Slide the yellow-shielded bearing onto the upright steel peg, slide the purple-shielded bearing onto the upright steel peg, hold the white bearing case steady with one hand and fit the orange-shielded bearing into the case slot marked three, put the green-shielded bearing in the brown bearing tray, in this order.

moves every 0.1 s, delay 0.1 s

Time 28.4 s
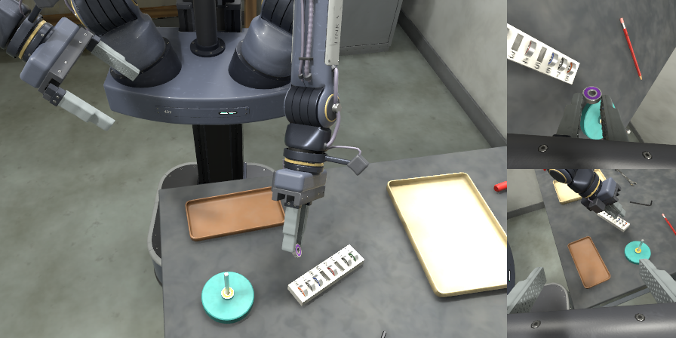C547 R452607386576564491488500401110e397537462 L516657352488575435447440440021e521547432

L491498501490514489500e470504498
L492499501490514490500e470506496
L490499501490514490500e469508496
L490498501490514490500
L491499501490514489500
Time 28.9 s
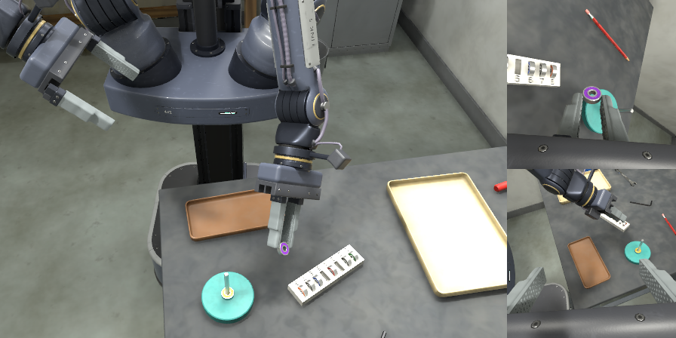C547 R452607386576564491488500401110e397538462 L511657353484565426424444468021e506550431

L491499502490514489500
L491499502490514490500
L491499501490514490500
L491500501490514490500
L490501501490514490500
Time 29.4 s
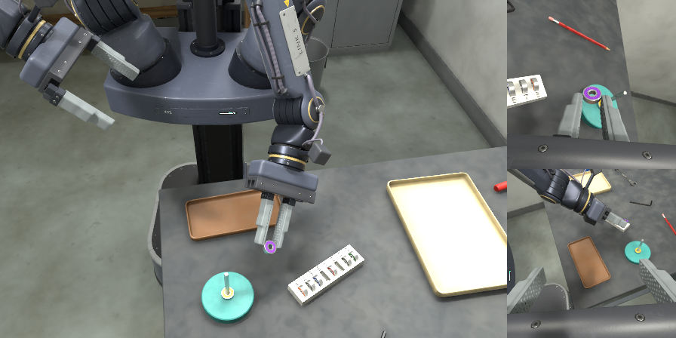C547 R452607386576564491488500401110e397538462 L506657353476555420409458498021e495555428

L491501500490514490500
L491502500490514489500
L491502501490514489500
L491502501490514490500
L491502500490514490500
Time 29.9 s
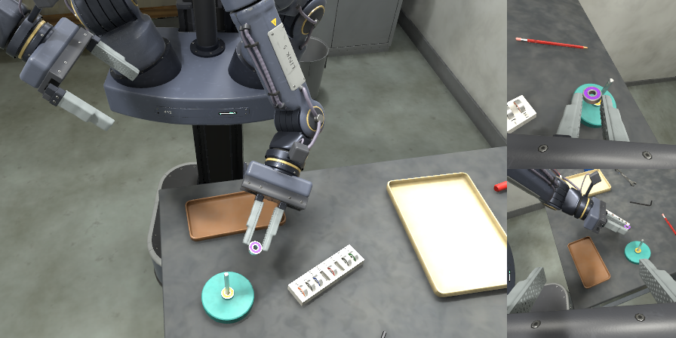C547 R452607386576564491488500401110e397538462 L501658353465547419406478528021e488563423

L491502500490514490500
L491501500490514490500
L493501501492511492500
L495500501495508495500
L498500501497505497500
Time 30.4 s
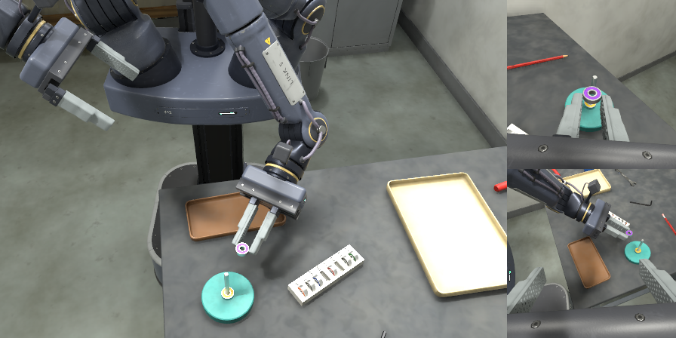C547 R452607386576564491488500401110e397538462 L497659352455541421413498549021e484570420

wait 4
L500499501
hold
hold
hold
L495500492
